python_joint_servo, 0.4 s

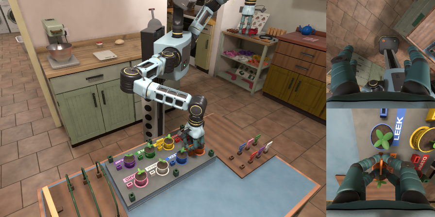R joints 81 109 -90 111 -90 82 34, 310 -522 98, -1 0 -100, -85 52 1, 0, tips 19 -6 130, 19 9 131, -19 7 131, -19 -8 130. L joints 158 30 -127 81 -37 106 -51, 415 186 464, 0 0 -100, 0 -100 0, 112, tips 19 66 131, 19 -66 131, -19 -66 131, -19 66 131. Torso joints 688. Base. Camera 422 -1180 753, -30 77 -57, 93 37 1
right.servo_j([1.421, 1.897, -1.572, 1.936, -1.576, 1.432, 0.591])
right.gripper.move(0.000)
right.move_thumb(0.019, -0.006, 0.130)
right.move_index(0.019, 0.009, 0.131)
right.move_middle(-0.019, 0.007, 0.131)
right.move_ring(-0.019, -0.008, 0.130)
left.servo_j([2.758, 0.520, -2.218, 1.406, -0.642, 1.846, -0.895])
left.gripper.move(0.112)
left.move_thumb(0.019, 0.066, 0.131)
left.move_index(0.019, -0.066, 0.131)
left.move_middle(-0.019, -0.066, 0.131)
left.move_ring(-0.019, 0.066, 0.131)
torso.move(0.688)
base.move(0.000, 0.000, 0.000)

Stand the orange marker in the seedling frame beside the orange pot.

right.servo_j([1.426, 1.899, -1.556, 1.937, -1.570, 1.452, 0.590])
right.gripper.move(0.013)
right.move_thumb(0.019, -0.016, 0.131)
right.move_index(0.019, 0.019, 0.131)
right.move_middle(-0.019, 0.017, 0.131)
right.move_ring(-0.019, -0.019, 0.131)
